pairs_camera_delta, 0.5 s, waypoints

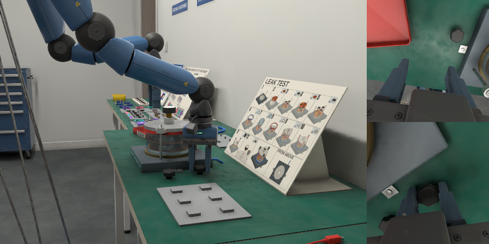R 47 132 1090, -1 98 18, 99 3 -13, 35. L -107 -67 1411, 0 98 18, 27 17 -95, 60. Base. Camera 342, 1 -98 -18

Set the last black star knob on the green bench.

R: position x=+0 y=+1 z=+0 rotation rx=+0.0 ry=-0.2 rz=-0.1 grip=+15 | L: position x=+0 y=+0 z=-1 | base forward=+0 left=+0 turn_left=+0.0
